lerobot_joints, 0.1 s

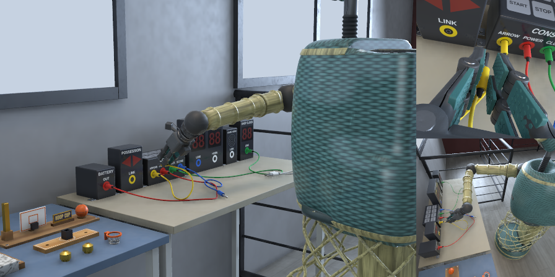R joints 86 20 82 111 34 85 94, 764 123 130, 75 3 -66, 5 -100 1, 14. Torso joints 621. Base. Camera -850 1317 515, 74 -65 -15, -66 -75 0
{"j1.pos": 85.6, "j2.pos": 19.6, "j3.pos": 82.4, "j4.pos": 110.8, "j5.pos": 33.7, "j6.pos": 84.9, "j7.pos": 94.3, "grip.pos": 12, "t1.pos": 620.5, "forward.pos": 0.0, "left.pos": 0.0, "turn_left.pos": 0.0}

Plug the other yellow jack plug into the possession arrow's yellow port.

{"j1.pos": 84.5, "j2.pos": 16.3, "j3.pos": 81.1, "j4.pos": 108.2, "j5.pos": 31.7, "j6.pos": 80.1, "j7.pos": 92.3, "grip.pos": 0, "t1.pos": 620.5, "forward.pos": 0.1, "left.pos": 0.0, "turn_left.pos": 0.0}
